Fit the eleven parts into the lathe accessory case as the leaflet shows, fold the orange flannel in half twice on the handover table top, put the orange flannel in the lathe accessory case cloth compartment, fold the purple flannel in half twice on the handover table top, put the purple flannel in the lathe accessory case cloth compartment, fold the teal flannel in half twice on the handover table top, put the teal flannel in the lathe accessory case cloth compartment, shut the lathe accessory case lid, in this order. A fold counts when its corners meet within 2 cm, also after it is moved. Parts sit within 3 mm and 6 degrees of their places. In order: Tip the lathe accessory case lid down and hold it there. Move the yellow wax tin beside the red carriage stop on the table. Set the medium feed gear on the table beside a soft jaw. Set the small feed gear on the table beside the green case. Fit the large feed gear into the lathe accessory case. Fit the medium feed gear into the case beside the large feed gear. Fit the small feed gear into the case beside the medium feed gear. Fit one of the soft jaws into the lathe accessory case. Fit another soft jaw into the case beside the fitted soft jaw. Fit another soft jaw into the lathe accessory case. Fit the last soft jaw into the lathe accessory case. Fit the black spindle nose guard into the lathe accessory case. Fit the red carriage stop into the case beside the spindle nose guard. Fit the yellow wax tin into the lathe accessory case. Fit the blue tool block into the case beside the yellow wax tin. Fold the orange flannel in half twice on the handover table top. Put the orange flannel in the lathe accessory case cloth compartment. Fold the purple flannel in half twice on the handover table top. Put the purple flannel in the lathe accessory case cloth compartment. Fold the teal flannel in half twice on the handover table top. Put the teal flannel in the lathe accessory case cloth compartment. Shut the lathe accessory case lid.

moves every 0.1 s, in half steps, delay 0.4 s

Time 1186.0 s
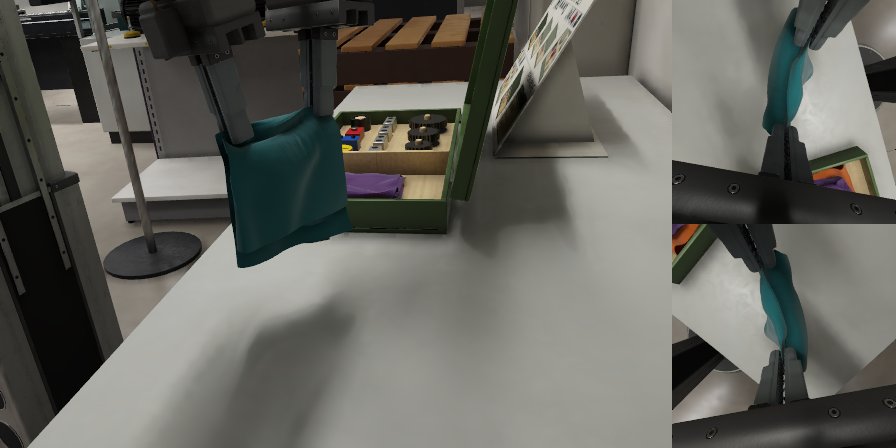C524 R473536381516599503570491429004e459443324 L491536398493598481430509571003e528446459

hold
hold
hold
R515512491500496500500 L514512493500496500500
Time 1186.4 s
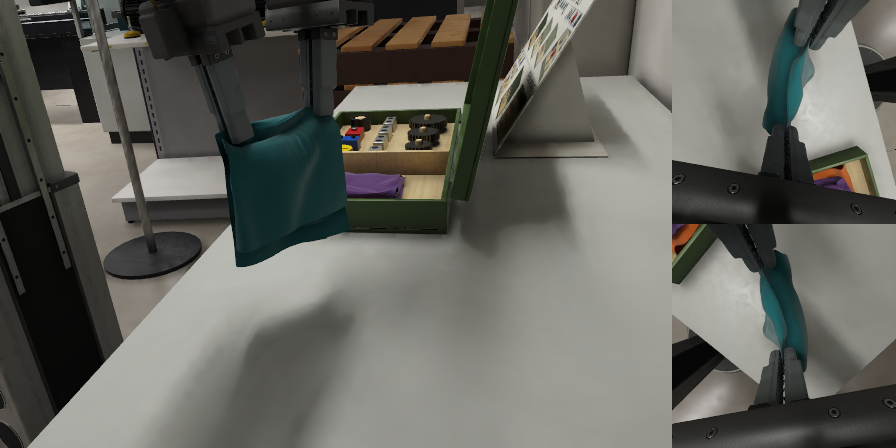C524 R473536381516599503570491429004e459443324 L491536398493598481430509571003e528446459

R528526480500492500500 L526526485498494499500
R537534475500492500500 L532534481498492499500
R539532475500492500500 L533532479498492499500
R537530475498492499500 L532530481500490500500
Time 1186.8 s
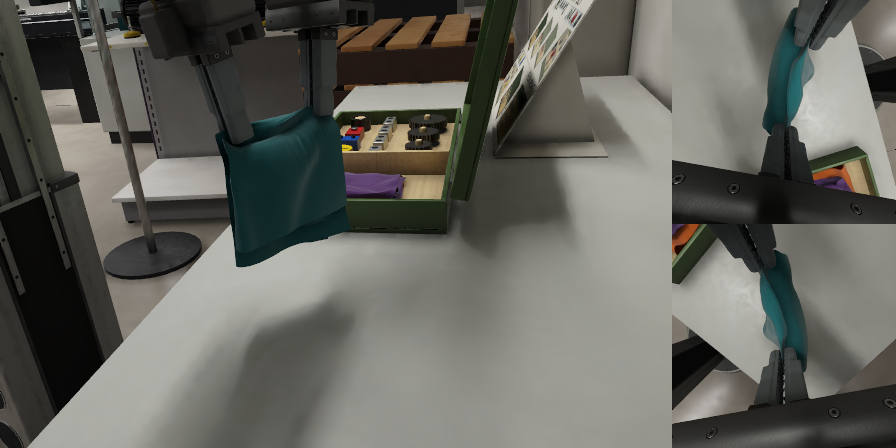C524 R473536381516599503570491429004e459443324 L491536398493598481430509571003e528446459

R536530476499492497500 L529532482498490499500
R535532478499490497500 L529532482499492497500e495512491
R536532476501490498500 L532532481499492497500
R534530477500492500500 L529530482499492497500
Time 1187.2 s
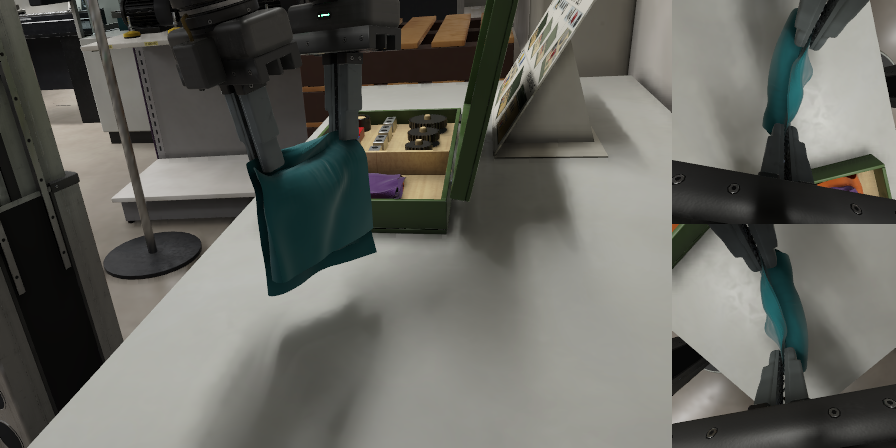C524 R481543376515599504574491433004e457447321 L498543394494598480426509567003e527450459

R528530481500494500500 L522530485500492500500
R517528492e503510508 L512528492
R503528499498498499500e501514507 L502528501500496500500
R493524506498498499500e499520506 L492524508498498499500
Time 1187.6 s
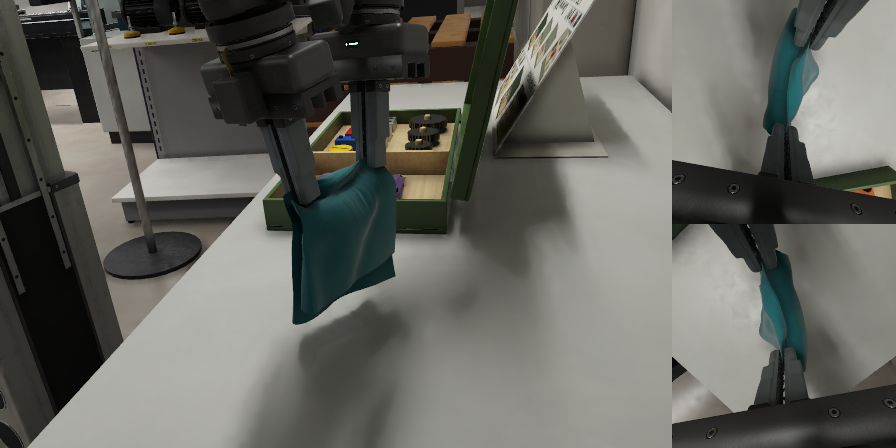C524 R488549372516599504578490438004e456451320 L504549391496598479422510562003e526453457

R486522512e498518504 L487522510
R484518513501500498500 L484518513
R481516514 L481516514
R479514513 L480512515499500497500
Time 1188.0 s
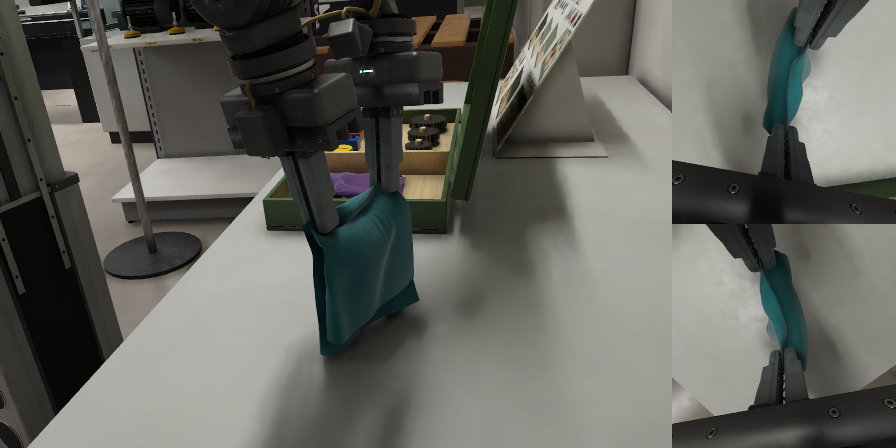C524 R491555370516599504580489440004e456454320 L506555390497598479420510559003e525458456

R478510515498500499500 L480512515
R478510517 L478512517
R480512517 L478512517
R480514517498500499500 L480512515498500499500
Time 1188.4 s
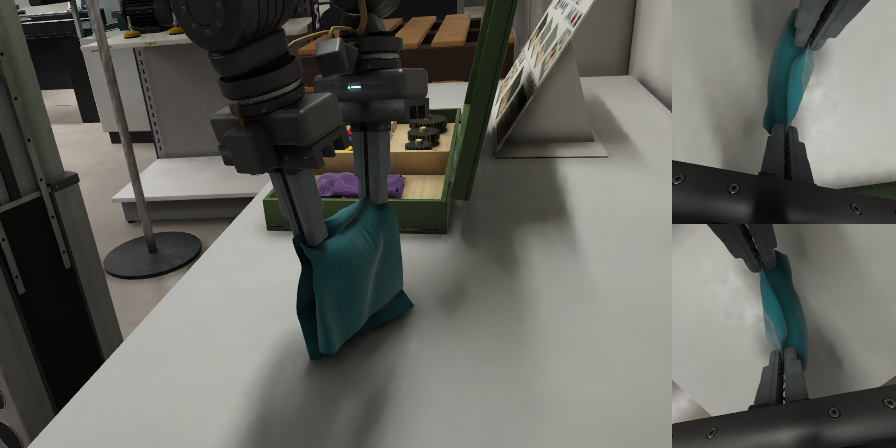C524 R488559372517598504580489440004e455458321 L503559392497598478420511559003e524461457

R478514515 L480514515
R478516515 L478516517499500497500
R480516515501500498500 L478516517
R478516517499500497500 L478516515
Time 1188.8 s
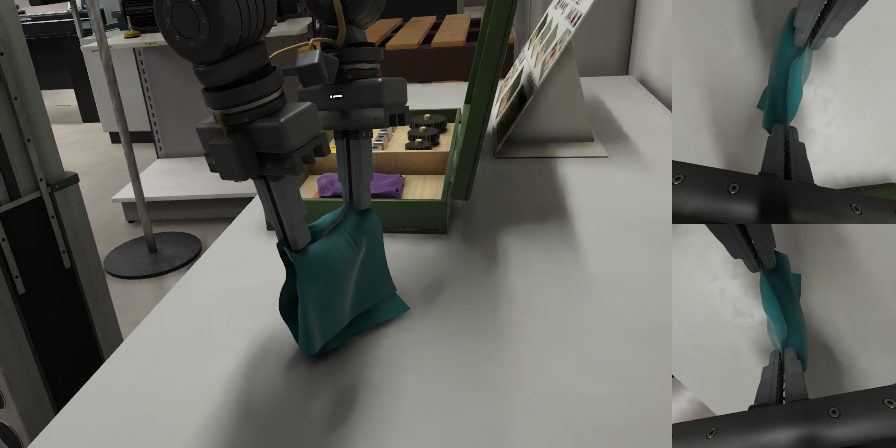C524 R484561376517598503580488441004e455461323 L499561395498597478420512559003e524464459

R478518515 L480518515498500499500
R481520514498498499500 L481520514
R483522514e501516513 L483522514499500497500
R484524513499500497500e501518513 L484524513499500497500
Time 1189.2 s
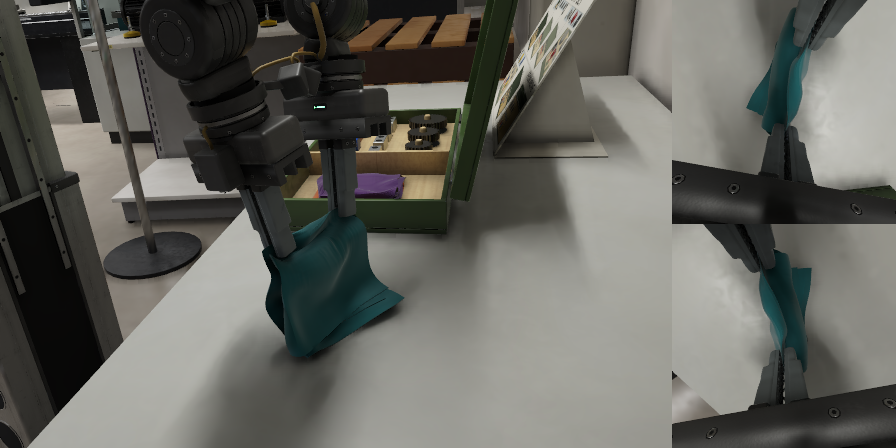C524 R480564378518598503579487441004e455464324 L495564398499597477421513559003e524467461

R484526513 L482524512e494518504
R482526512499500497500 L484526513498500499500e494516504
R484524513 L484524513499500497500e491520505
R482524512499500497500 L484526513497498497500e491524507
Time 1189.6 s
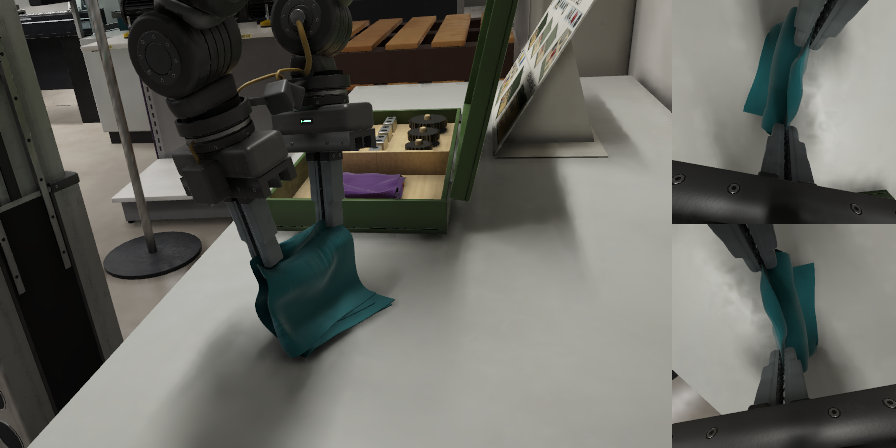C524 R476569382519598502580485441004e455468327 L490569401500597476421515559003e522471463

R482524512497500497500 L484524513e492522508
R484524513 L484526513498500499500e492522509
R484526513 L485524511499500497500
R485524511498500499500 L485524511499500497500
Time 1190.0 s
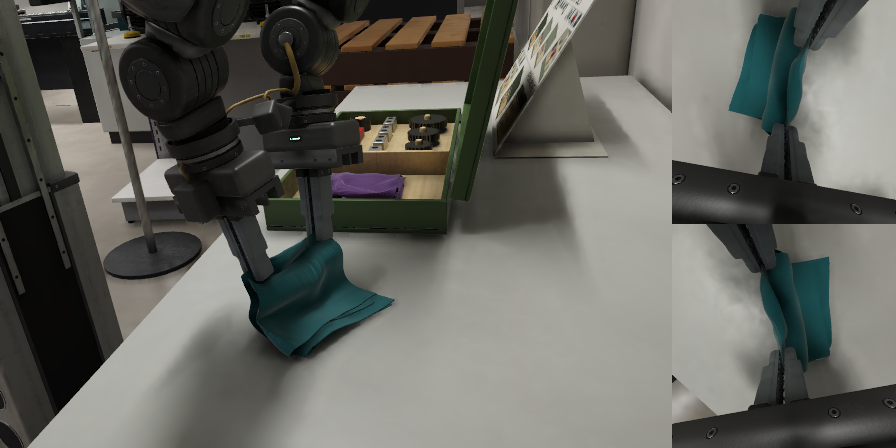C524 R472574384521598501579484441004e454473329 L487574404502597475421516559003e521475463

R485522509 L485522511
R488518508 L487518510498500499500
R491516507 L490516509
R493512506 L494512504
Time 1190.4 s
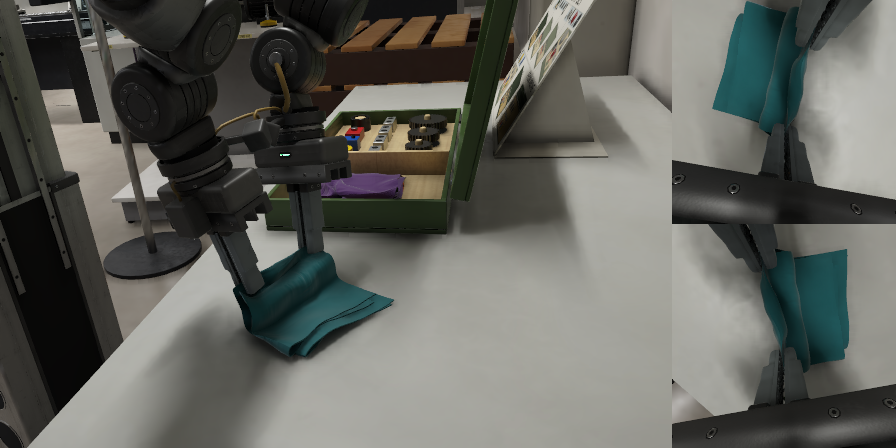C524 R469579387522597500579482441004e453478332 L484579406503597474421518558003e519480465

R496510505 L494510504
hold
hold
hold
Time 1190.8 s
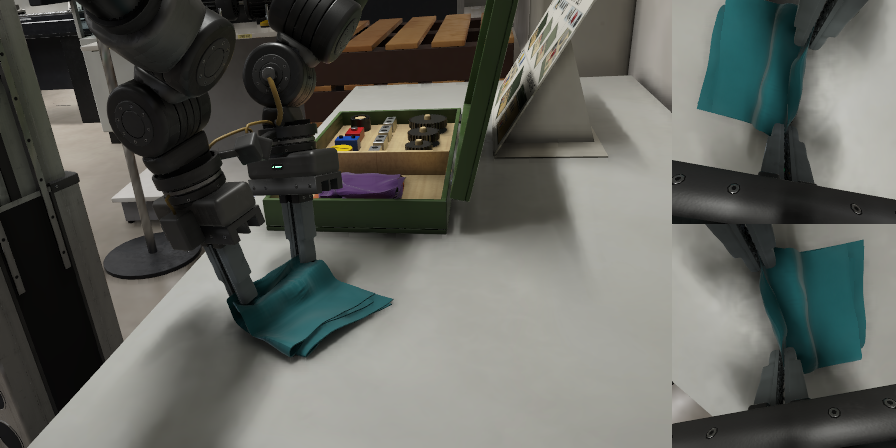C524 R466583388523597499579481441004e452482334 L481583408504596473421519558003e518483467

hold
hold
L502498501
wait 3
R497500503500500500510 L497500501500500500511
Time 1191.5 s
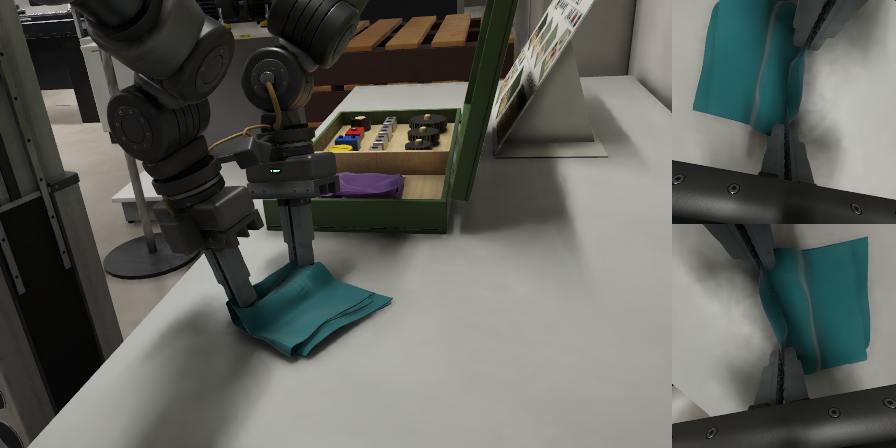C524 R466584389523597499579481441004e452483335 L481584408504596473421519558003e517484467

R494500504500500500517 L494500504500500500518
R491500505 L491500505502500501500
R491500505502500501512 L491500507502500501506
R491500507 L491500505501500503500
R493500506501500503507 L493500506501500503507
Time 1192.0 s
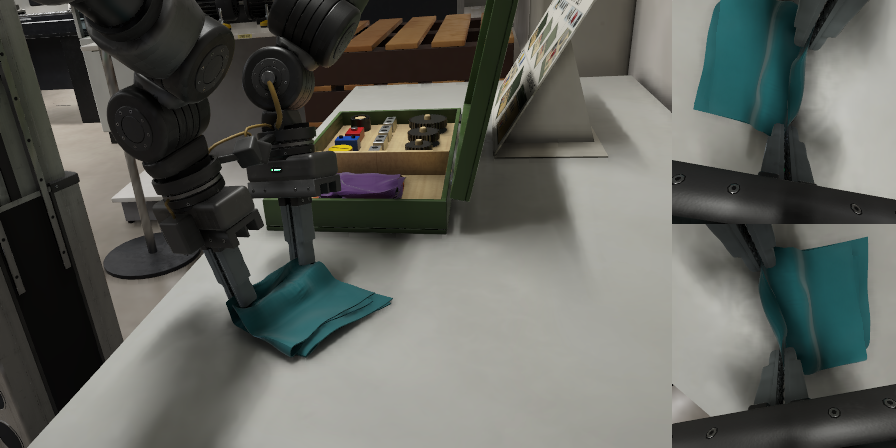C524 R466584389523597499579481441004e452483335 L481584408504596473421519558007e517484467

R493498506503500503500 L493498506503500503500
R494496504503500503500 L493496506
R495490502503500503500 L495490502504500502500
R496484500505500504500 L497484501506500502500
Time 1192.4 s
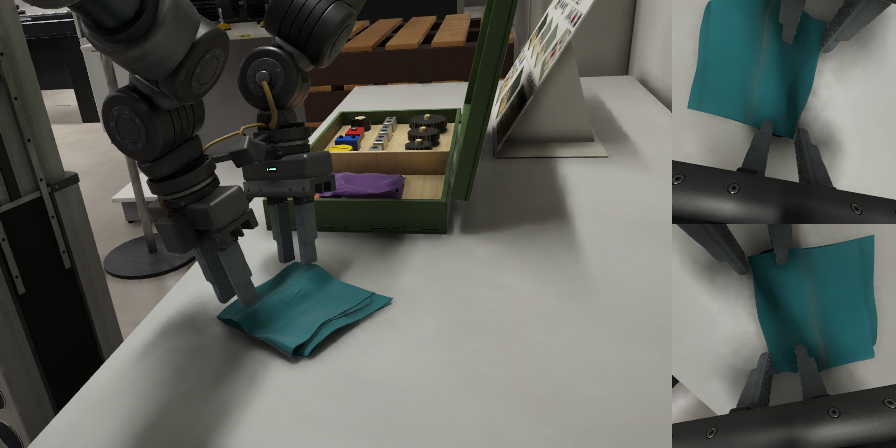C524 R464584390522597500579482441027e451483335 L479584410503597474421518559027e517485467

R498480499505500504500 L500478500507500503500
R498478499506498502503e504480486 L499478502507500503503
R500478500506498502500e504478485 L500478500507500503500
R499480497507500503500 L504480502507500503503
